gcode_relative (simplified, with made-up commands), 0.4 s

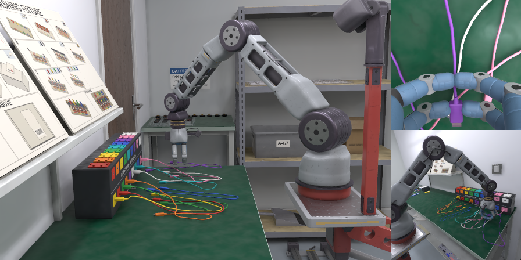R 752 -378 37, -2 0 -100, -6 100 0, 0, tips 18 -7 130, 18 5 130, -18 13 130, -18 -14 129. Base. Camera 656 1373 476, 2 -99 -17, -100 -1 -2

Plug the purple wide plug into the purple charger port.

G91 G1 X32.7 Y80.6 Z8.9 A0.1 B-0.5 C-2.0 S0.0
